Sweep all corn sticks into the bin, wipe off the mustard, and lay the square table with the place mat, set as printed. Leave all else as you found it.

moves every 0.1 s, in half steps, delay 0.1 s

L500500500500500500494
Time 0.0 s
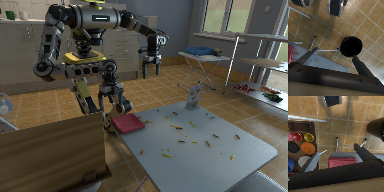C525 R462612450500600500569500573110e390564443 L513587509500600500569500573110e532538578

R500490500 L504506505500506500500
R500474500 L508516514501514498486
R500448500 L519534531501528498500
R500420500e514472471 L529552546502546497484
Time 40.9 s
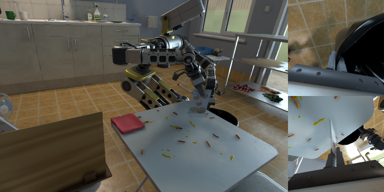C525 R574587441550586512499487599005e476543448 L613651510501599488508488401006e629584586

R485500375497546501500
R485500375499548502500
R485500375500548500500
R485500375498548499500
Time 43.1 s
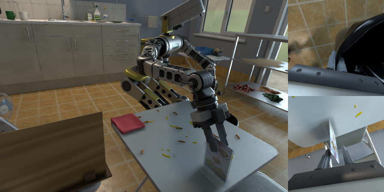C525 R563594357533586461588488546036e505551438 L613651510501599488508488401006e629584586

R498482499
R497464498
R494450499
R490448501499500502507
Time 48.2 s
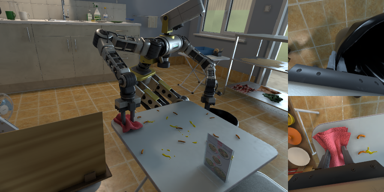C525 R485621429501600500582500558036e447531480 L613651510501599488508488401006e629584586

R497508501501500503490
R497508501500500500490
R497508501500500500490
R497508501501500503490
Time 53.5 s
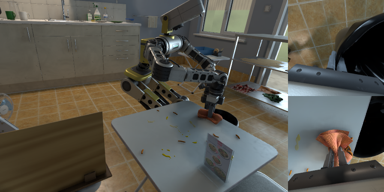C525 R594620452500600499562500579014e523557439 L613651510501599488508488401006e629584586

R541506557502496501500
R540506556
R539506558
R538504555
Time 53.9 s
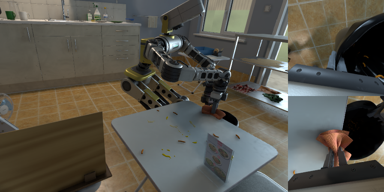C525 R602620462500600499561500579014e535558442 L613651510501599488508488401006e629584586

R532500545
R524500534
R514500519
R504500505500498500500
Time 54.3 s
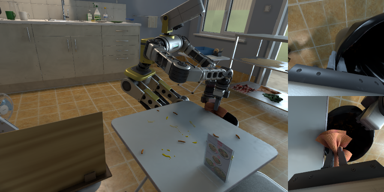C525 R610621474500600500561500580014e544560446 L613651510501599488508488401006e629584586

R500498500
hold
R500500500500498500500
R500500500
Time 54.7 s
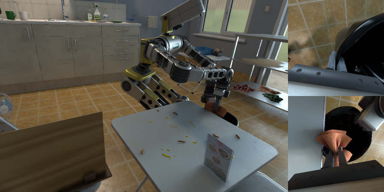C525 R610621475500600500560500580014e544560446 L613651510501599488508488401006e629584586

R500490500
R500474500500498500500
R500454500e498476495
R500438500e503464495
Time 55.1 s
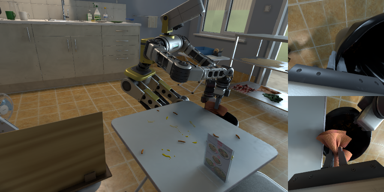C525 R610619474500600500560500580014e544559446 L613651510501599488508488401006e629584586

R501442487497494501500e498470495
R500464463496490500500e492480493
R499480431493482501500
R501484400488474500500
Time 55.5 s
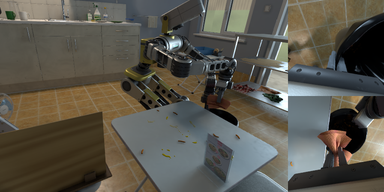C525 R611607471500600498557501582014e544553445 L613651510501599488508488401006e629584586

R503482380485470498500
R502482373483468497500
R503482371482468495500
R503484371482468495500e482482492
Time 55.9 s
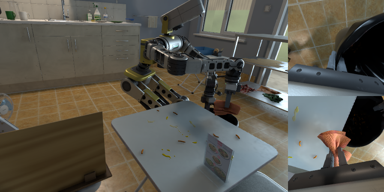C525 R611604450502600490542508590014e538550442 L613651510501599488508488401006e629584586

R505482372484468496500
R505482372485468494500
R505482372483468493500
R506482375484468491500
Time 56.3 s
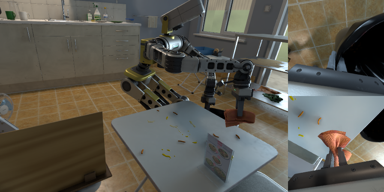C525 R612600419510597480519518596014e535548441 L613651510501599488508488401006e629584586

R507492389486472492500
R505508409488478493500
R506532437491482495500
R505558462495488497500
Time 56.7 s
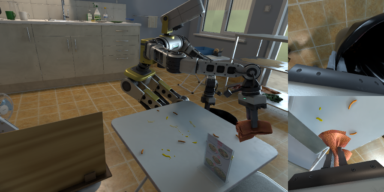C525 R613599395519594474502527596014e538548442 L613651510501599488508488401006e629584586

R504578481497494498500
R503584495e511534509
R501570510501494503500e512522507
R503542527505486507500
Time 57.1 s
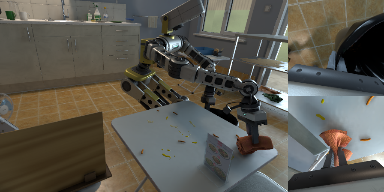C525 R613614389522593472497529596014e541555444 L613651510501599488508488401006e629584586

R499520552514482517500
R492510580527484526500
R488508596530488528500
R484508603529492525500
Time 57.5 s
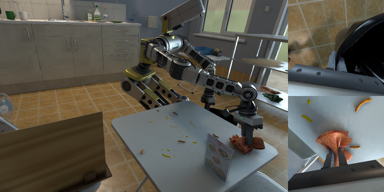C525 R613620400514598484485518597014e544556445 L613651510501599488508488401006e629584586

R481508604522496519500
R478508602514500512500
R475508598508506507500
R475508598505514503500
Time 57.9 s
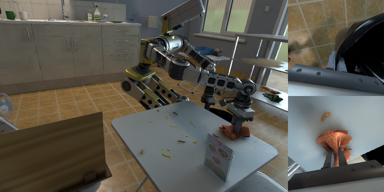C525 R610620421501600498481502598014e541556444 L613651510501599488508488401006e629584586

R477508595503526502500e469500490
R479508587503536502500e476500494
R485508581503538502500e486500497
R492508576503532502500
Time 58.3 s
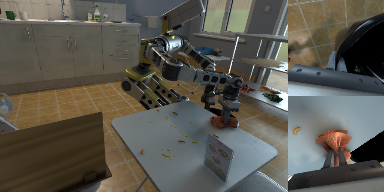C525 R605620440501600499497501600014e533556441 L613651510501599488508488401006e629584586

R499508572502524501500
R504508571502516501500
R506508572502510501500
R508508571
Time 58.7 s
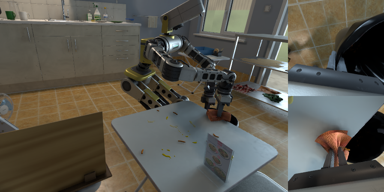C525 R605620456501600499514501599014e534557442 L613651510501599488508488401006e629584586

R511506570
R511506570
R511504563
R509502549
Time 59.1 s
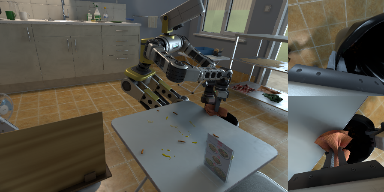C525 R607620469500600499516501599013e540559444 L613651510501599488508488401006e629584586

R507498533
R503498515
hold
R500500500502502501500
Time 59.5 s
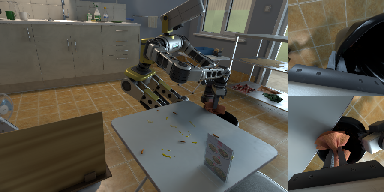C525 R608621478500600499516501599013e544560446 L613651510501599488508488401006e629584586

hold
R500500500500502500500
hold
hold
R500484500
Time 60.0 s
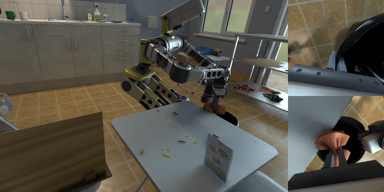C525 R608621478500600500517500599013e544560446 L613651510501599488508488401006e629584586

R501464498
R501444498e503468495
R497436496
R485450482500498500500
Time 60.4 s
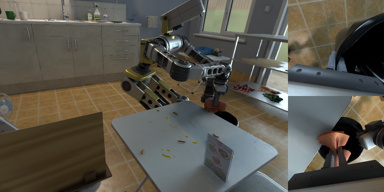C525 R608614478500600500517500599013e544557446 L613651510501599488508488401006e629584586

R469472465500494500500
R448484441499486502500
R432486421499482502500
R423492409499480502500
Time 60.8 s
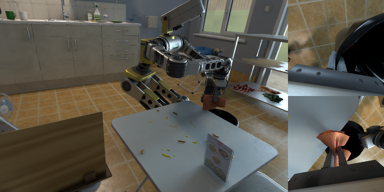C525 R602606471500600499511501599013e536553442 L613651510501599488508488401006e629584586

R420498405498480503500
R420500405496478503500e408486492
R420500405496478503500e410482498
R420500405497478501500
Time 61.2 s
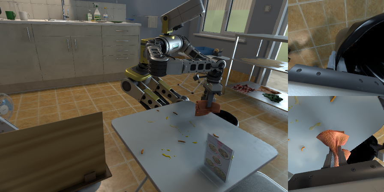C525 R587605453499600499498501600013e515551438 L613651510501599488508488401006e629584586

R420500405499476502500
R420498405496476503500
R420500405496476503500
R420500405496476503500
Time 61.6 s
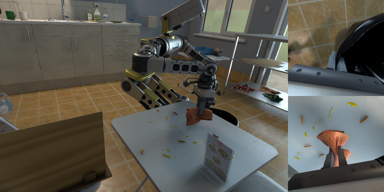C525 R568605429498600496480503598013e497548440 L613651510501599488508488401006e629584586

R420498405497476501500
R420498405497476501500
R420500405496476500500
R422500406495476502500
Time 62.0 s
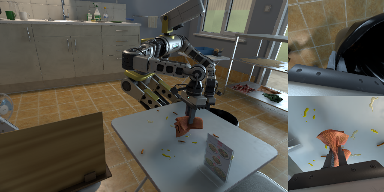C525 R550605409498600495464504593013e486547443 L613651510501599488508488401006e629584586

R422498406496476503500
R420498405497476501500
R420500405496476500500
R424504407496476500500
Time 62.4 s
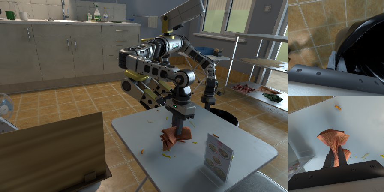C525 R533605388499600493449506586013e483546444 L613651510501599488508488401006e629584586

R431506414496478503500
R447510434496482503500
R465520455497488501500e531502490
R483542477
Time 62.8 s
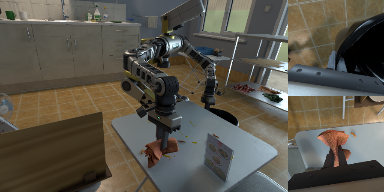C525 R519606371500600491439507579013e490548442 L613651510501599488508488401006e629584586

R498556492498496499500
R501544498
hold
hold
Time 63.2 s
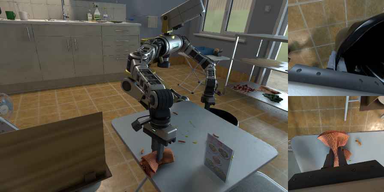C525 R515616367500599490436508576013e494550441 L613651510501599488508488401006e629584586

R502498501
R502498501500498500500
R499502502
R495518504500500500500
R490534510503506499500
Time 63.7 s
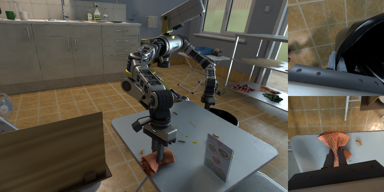C525 R516616367500599490435508576013e494550441 L613651510501599488508488401006e629584586

R472528530510520499500
R454514550517534498500
R443510569516544500500
R442510580511548501500
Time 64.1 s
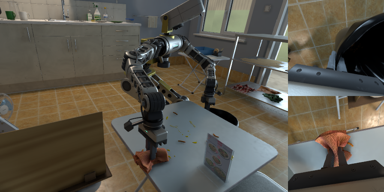C525 R509620374501600496451504587013e488550442 L613651510501599488508488401006e629584586

R449510588506550501500
R457510593504550500500e419466551
R464510597504552500500
R473510597504552500500
